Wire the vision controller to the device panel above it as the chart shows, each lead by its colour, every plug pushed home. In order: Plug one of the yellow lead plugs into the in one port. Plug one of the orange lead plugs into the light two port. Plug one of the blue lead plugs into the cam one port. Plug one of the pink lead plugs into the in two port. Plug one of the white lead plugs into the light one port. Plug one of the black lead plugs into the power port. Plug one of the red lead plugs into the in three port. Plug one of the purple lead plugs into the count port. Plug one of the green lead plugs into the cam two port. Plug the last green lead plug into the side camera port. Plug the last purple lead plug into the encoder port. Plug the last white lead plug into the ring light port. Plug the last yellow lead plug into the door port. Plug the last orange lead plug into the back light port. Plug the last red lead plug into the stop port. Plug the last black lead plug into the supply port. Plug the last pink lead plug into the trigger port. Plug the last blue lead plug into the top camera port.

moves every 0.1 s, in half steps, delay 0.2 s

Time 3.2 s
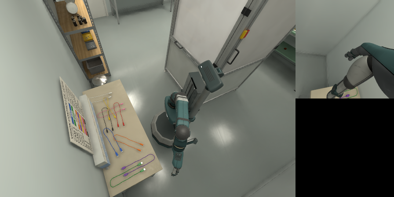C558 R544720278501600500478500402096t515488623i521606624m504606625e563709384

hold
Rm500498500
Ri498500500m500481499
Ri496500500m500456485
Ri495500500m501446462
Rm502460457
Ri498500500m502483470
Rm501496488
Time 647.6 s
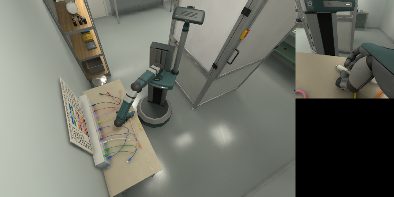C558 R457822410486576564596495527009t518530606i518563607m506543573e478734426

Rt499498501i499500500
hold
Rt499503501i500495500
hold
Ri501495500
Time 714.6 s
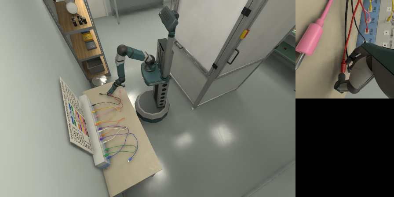C558 R391819476433570526464500407017t517525606i517570607m506543574e448693498

R500478496
hold
hold
hold
R494508500495502504500t500502500i500499500
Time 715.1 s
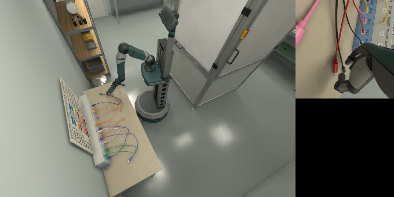C558 R391815475433570525465500406017t517525606i517570607m506543574e451689499

R489516500491504506500t500504499i500496499m500500499
R491524499493504505500t500503500i500497500m500500501
R497524499t500504499i501495499m500500499
R500520500t500500501i500499501m500500501
R500516500t500502499i500496499m500500499
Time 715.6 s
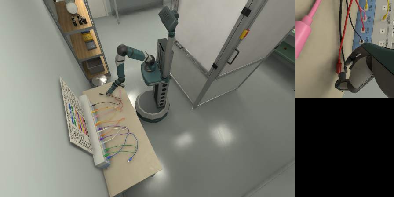C558 R389819475431569524463495407012t517528606i517566607m506543574e447694497

R500510500t500499501i500501501m500500501
hold
hold
Rt501498501
Rt501504501i500495500
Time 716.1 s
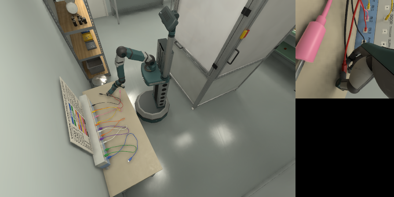C558 R389821475431568524463495407010t517529606i518566608m506543575e446696496

hold
Rt501504500i501495500
Ri501495500
Rt501502500i501495500
Rt501498500i500499499
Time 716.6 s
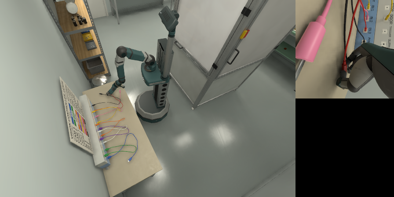C558 R389821475431568524463495407004t517533606i518560608m506543575e446696496

Rt501501499i500497498m500500499
Rt501504498i501495497m500500497
hold
Ri501495498m500500497
Rt501504498m500500497
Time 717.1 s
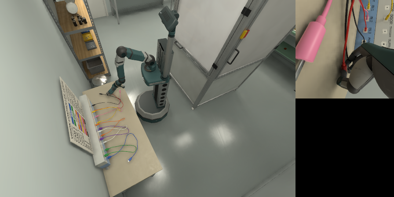C558 R389821475431569524463495407002t517533606i519558607m506543572e446696496

Rm500500497
Rt501504498m500500497
Rt501505498i501493498m500500497
R499492498t501509496i501490496m500500497
R499482498t502510495i502490495m500500497
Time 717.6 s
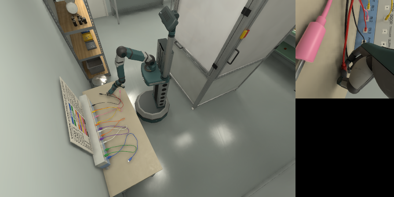C558 R389821475431568524463495407002t517534606i519558608m506544567e446696496

R501472497t502509495i502491495m500500497
R505462496501498502500t501506497i501494497m500501498
R510452487503494501500t501505498m500501498
R513442480504492499500m500501499
R521434472507488497500i501495497
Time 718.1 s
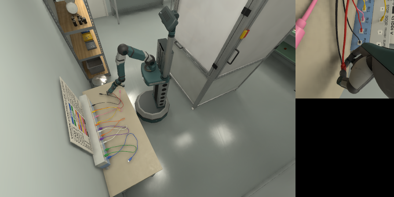C558 R390813473430568523465495406002t517533607i519557608m506544563e451689498

R527430465508486499500
R531428453510482498500
R532428446512478497500
R534432439513476499500t500506497i500494497
R533436433513476499500t501507496i501493496
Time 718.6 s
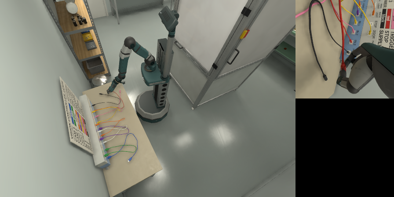C558 R397794463428567518479504402003t518533607i519557608m506545563e469674502

R531440427514474499500t501508496i501492496
R530446424514474499500t501509495i502491495
R530450419515472500500t501510494
R529450417515472500500t501511494i502490494
R529450417515472500500
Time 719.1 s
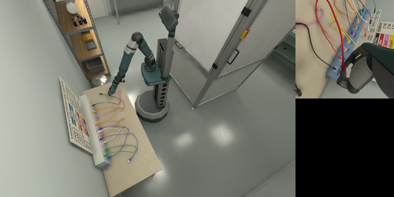C558 R405778444425565509503518402002t517534607i519557608m506545563e483668504

R529454417515474500500
R523464413513474501500
R516474412513476501500
R511486409513476501500
R505498410514478503500
